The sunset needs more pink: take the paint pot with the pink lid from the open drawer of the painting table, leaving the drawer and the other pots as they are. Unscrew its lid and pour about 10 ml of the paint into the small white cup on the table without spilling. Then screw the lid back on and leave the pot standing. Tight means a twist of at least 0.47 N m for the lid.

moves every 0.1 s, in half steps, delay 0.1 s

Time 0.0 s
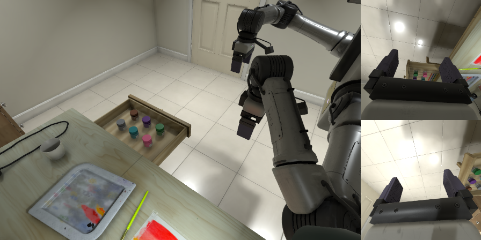C544 R566599433500600500440500420094e621563492 L553602345500600500441500420094e562588271

hold
B501500502
B504500507
B508500513
B512500521
B517500528
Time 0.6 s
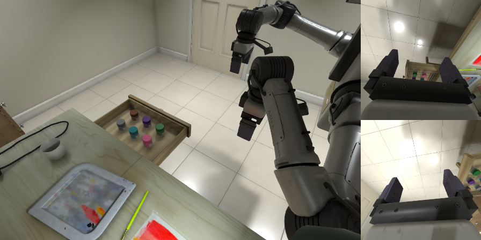C544 R564599432500600500442500419094e618563492 L553602344500600500442500419094e563588270

B521499535
B526498541
B531498548
B535497554
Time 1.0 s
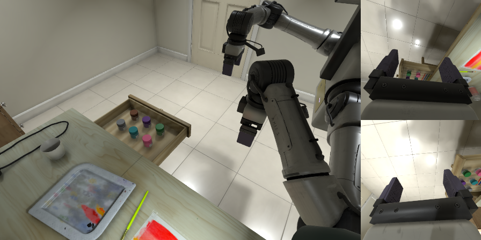C544 R553599427500600500450500413094e601563492 L551602338500600500450500413094e567588266

B539494559
B544491564
B549489569
B552486574
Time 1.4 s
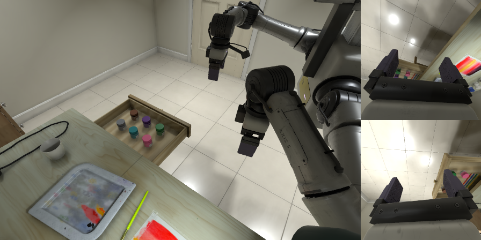C544 R535599418500600500465500406094e572563490 L548602331500600500465500406094e576589262

B555481578
B558477581
B560473584
B560468586
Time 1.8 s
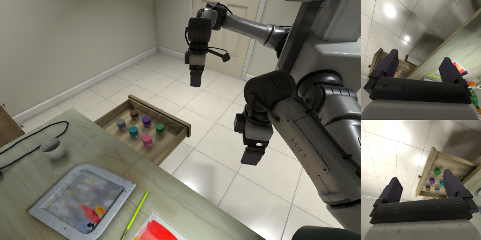C544 R514599407500600500486500401094e534563486 L546602325500600500486500401094e589589264

B559462587
B558458588
B557454589
B554451590
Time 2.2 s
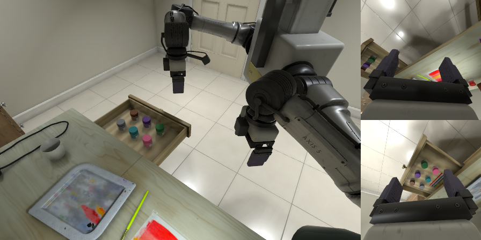C544 R496599397500600500511500401094e496563478 L546602325500600500511500401094e603589276

B549448589
B545446587
B540445585
B535445584
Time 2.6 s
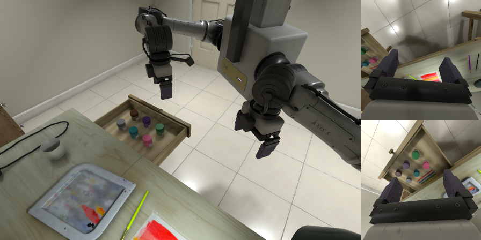C544 R483599388500600500536500407094e463563467 L551602331500600500536500407094e618589299

B530446581
B525448577
B520451573
B516454569
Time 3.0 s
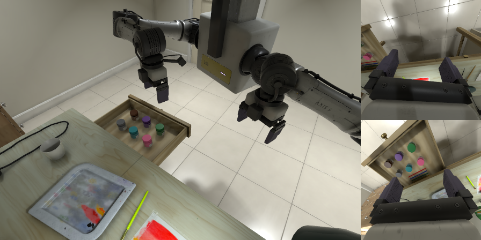C544 R478599383500600500557500418094e441563455 L557602343500600500557500418094e631589327

B512458564
B509462559
B507466553
B505470547
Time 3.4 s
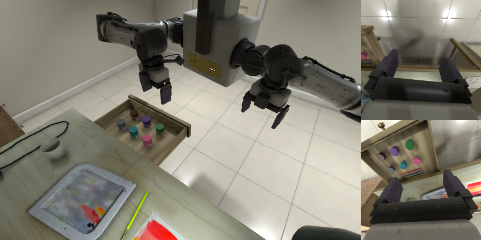C544 R479599381500600500571500430094e429563444 L564602356500600500571500430094e640589354

B502475541
B501479535
B501484528
B501488520
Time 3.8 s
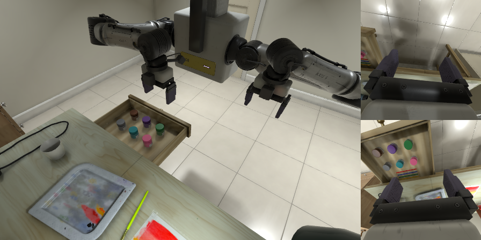C544 R482599380500600500579500439094e425563437 L570602367500600500579500439094e645588373

B500492513
hold
hold
hold
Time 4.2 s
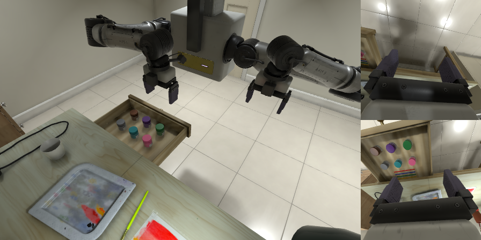C544 R484599380500600500582500443094e424563434 L572602370500600500582500443094e646588380

hold
hold
hold
hold
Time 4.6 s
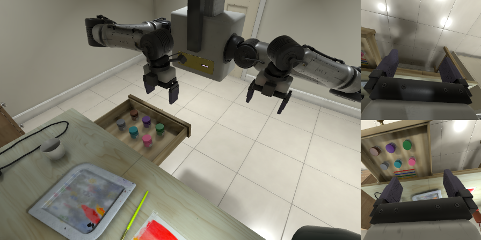C544 R484599380500600500582500442094e424563434 L572602370500600500582500442094e646588380

hold
R494502505501506492464 L498514497500516500464
R486502511503512480500 L495530494500534500500
R475504516504518465500 L487552490500556500500
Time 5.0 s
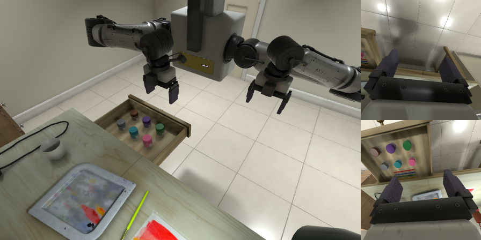C544 R484599380502600500581499441094e423564435 L572603370500600500580500439094e646589380

R468506521504524455500 L479568486500576500500
R461508524505530446500 L466576485500590500500
R459506526507532442500 L456576488500596500500
R461504522508528447500 L451560492500590500500e471344484
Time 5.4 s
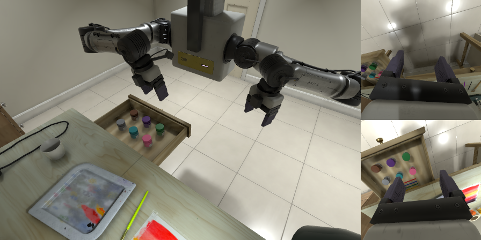C544 R477601384531595500567478429074e410575444 L567616367500600500541500409067e646589380

R464504519505526454500 L448544494498580501500
R466502518504524455500 L436534498498578501500
R461502522506528448500 L422526503498588501500
R455502524507532442500 L410520510501598502500
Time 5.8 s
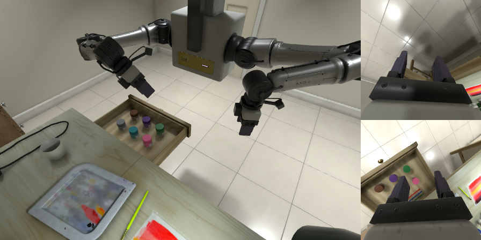C544 R470601389562578495541462417058e398588457 L557626366501600500482500402058e635561374

R451502524507534440500 L404512512501602502500
R451500524507532440500e473570593 L401506515501602502500e381458455
R451500524507532440500 L401502515501604502500e386472461
R450500523506534441500 L401502515501604502500e388482467
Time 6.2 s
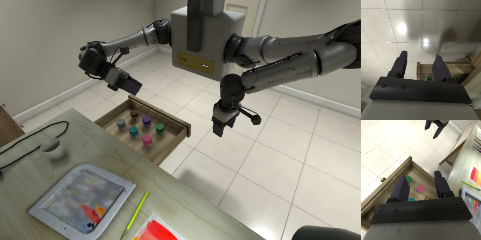C544 R460601393586547481503458409058e391604475 L538629368500600500422500437058e611547364

R447500522504534439500 L404502515498602501500e392490473
R446500521506532438500 L404502515498602501500
R446500521507532440500e522588579 L404502515500602500500
R446500521506532441500e537602570 L405504514501604502500
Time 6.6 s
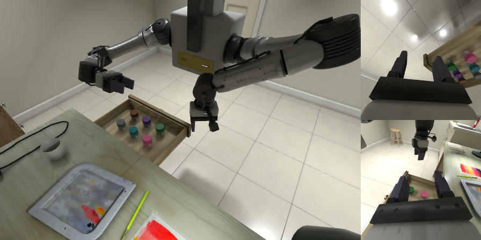C544 R449601398591509460465469412058e390617493 L518630370500600500400500506058e589544358

R447502520506530445500e547602562 L407504513501604502500
R453502518504526452500e547588550 L406504515500602500500e422556476
R465500514504520465500e542568533 L418504511500590500500e443586468
R476500508502514476500e532548519 L454504505501554502500e476568475
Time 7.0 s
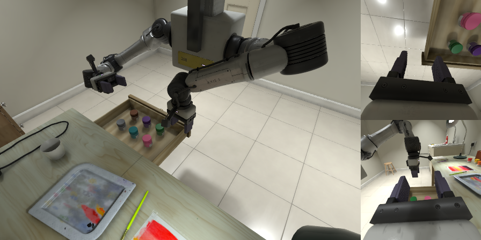C544 R438601402578478442439492421058e398637507 L499631373500600500430500571058e569549354

R490500503
L502500499
hold
hold
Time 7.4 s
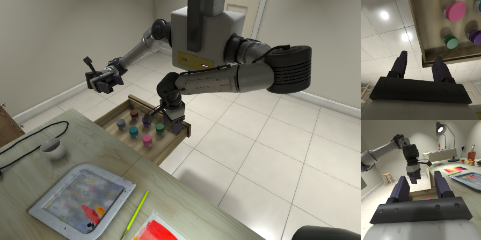C544 R435602403572471437434500425058e402643509 L493631374500600500449500586058e566558351

hold
L503498498
L509496488497498500500
L516492478494496499500
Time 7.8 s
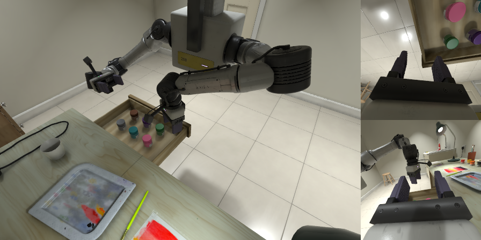C544 R435601403572471437434500425058e402643509 L493631374500600500449500586058e567558351

L524488469493494498500
L533482460493490498500e535476506
L541478452490488497500e543470510
L549474446490488497500e554470512
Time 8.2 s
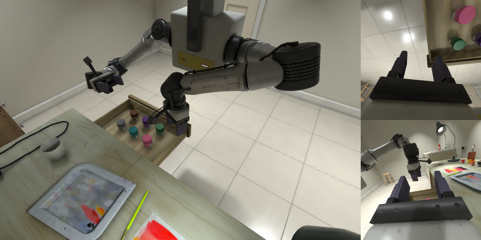C544 R435601403572471437434500425058e402643509 L497629368501600496445504583058e572555352

L560472443490486497500e561472514
L569466438489484498500e572470519
L578464437489482498500e575472524
L584464439490480497500e582478526
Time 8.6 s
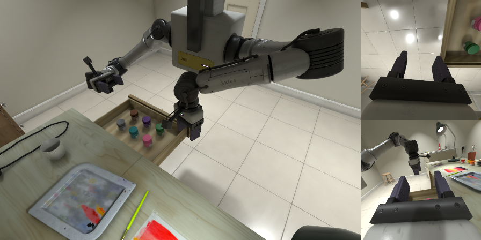C544 R435601403572471437434500425058e402643509 L509623356503599489437510577058e584549355

L591464444492478499500e587482529
L596466451493478500500e591488534
L600470457496478501500e596496538
L604476465497478502500e597508539
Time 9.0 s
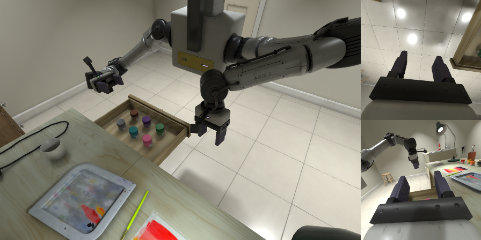C544 R435601403572471437434500425058e402643509 L528615345505599484426515566058e603545361

L600482473499478506500e597518542
L597490482502478506500e594530542
L588500491506482508500e587542539
L579508498507484510500e583552537
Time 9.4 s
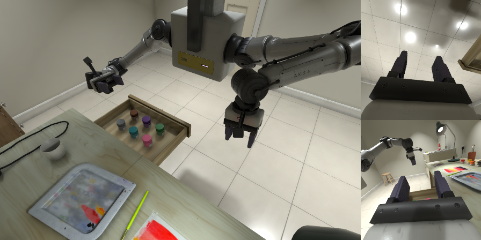C544 R435602403572471437434500425058e402643509 L549612339504599484416512553058e623549370

L566518505510488513500e574562535
L552524513511490514500e567570532
L536530518514494515500e552578523
L521536522514498515500e539584516
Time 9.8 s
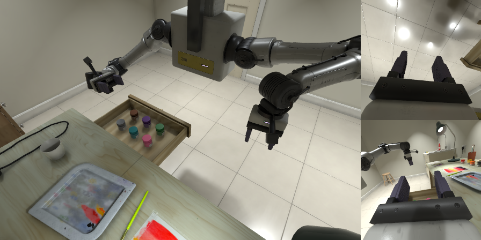C544 R435602403572471437434500425058e402643509 L563615340496600491411501546058e639562377

L505538524513502518500e528586511
L492538526513506518500
L479536528513510518500e506588495
L467532530512514516500e496582491
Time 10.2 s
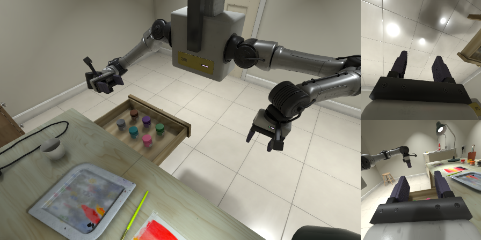C544 R435602403572471437434500425058e402643509 L565622345484599500412485546058e645580380

L457528530511516514500e486576485
L452522529509518516500e477576482
L447520530508520514500e469570478
L446514531507520512500e465560476
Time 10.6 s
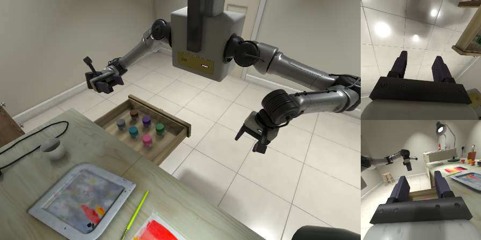C544 R435602403572471437434500425058e402643509 L556628351474596510420472554058e643597377

L444508529506520511500e464550475
L446504528504520509500e461544474
L449502526503520508500e461534474
L455500524502520509500e464530479
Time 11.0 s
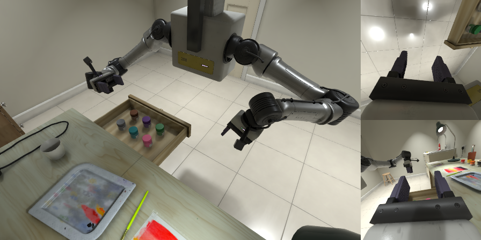C544 R435601403572471437434500425058e402643509 L545630357468593519431464563058e635608372

L461498522500516507500e466524481
L467498520501514504500e470518483
L472498516500512503500e474512485
L478496511500510503500e479508488
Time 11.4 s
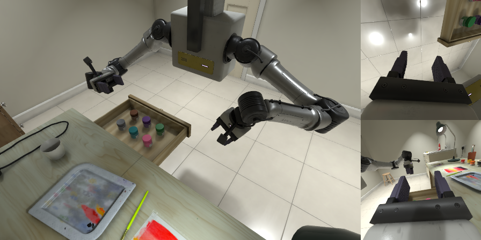C544 R435602403572471437434500425058e402643509 L537630361467591523441461571058e628613368

R500500500 L484498509500506503500
hold
L497500502500502500500
hold
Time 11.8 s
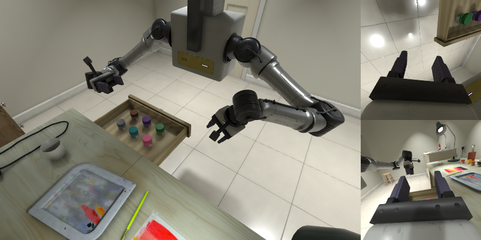C544 R435601403572471437434500425058e402643509 L533630363466591525446460574058e625614366

hold
hold
L484500505497504500500
L463502510495512496500
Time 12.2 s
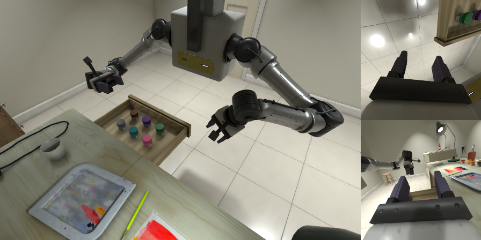C544 R435601403572471437434500425058e402643509 L533630363467591525446460574058e624615366

L434506515490520493500
L413508518486526491500
L403508521483528490500e376510455
L400508523483530490500e379482456
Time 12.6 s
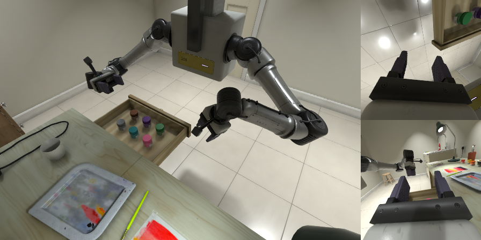C544 R435601403572471437434500425058e402643509 L521631366474594523454467583058e608621359

L401508522483532488500e383460458
L401508522483532488500e382456466
L398508521483530490500e382452476
L397510523483530490500e379450486
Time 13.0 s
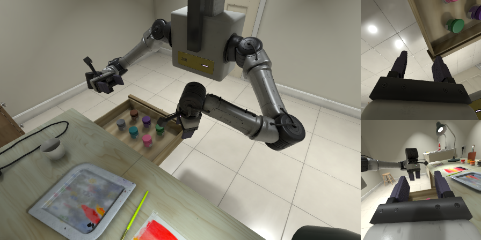C544 R435601403572471437434500425058e402643509 L501632370486598515472481594058e583615351

L400514523483532490500e379450496
L401518522483530490500e384454505
L404520519487526492500e394460512
L412522519490520493500e404476519
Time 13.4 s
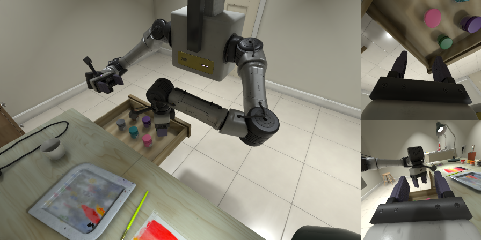C544 R435601403572471437434500425058e402643509 L480635374496600505493495600058e558605349

L432522516495512496500
L454518512
L479510506
hold
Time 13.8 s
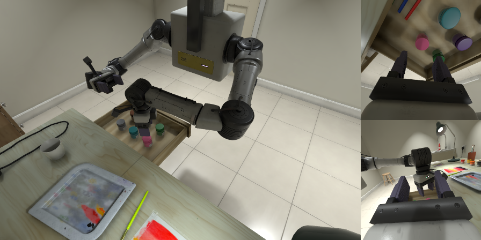C544 R435601403572471437434500425058e402643509 L465639377500600500503500600058e542603353

hold
hold
hold
L498516501498500501500
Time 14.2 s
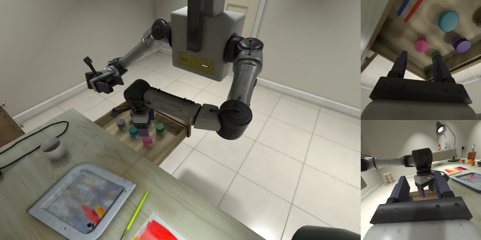C544 R435601403572471437434500425058e402643509 L464640378500600501502499600058e541603353

L498534501
L498554501
L500564500
L498558501
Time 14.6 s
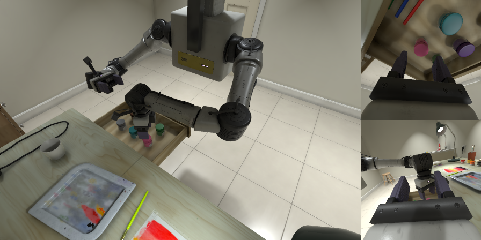C544 R435601403572471437434500425058e402643509 L464646378500600500502500600058e542606353

L498542501
L500522500
hold
hold
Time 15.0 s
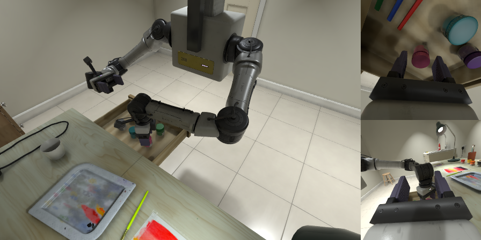C544 R435601403572471437434500425058e402643509 L463655378500600500502500600058e542611355

L500500500500500500460
L500500500500500500460
L498502501500500500460
hold
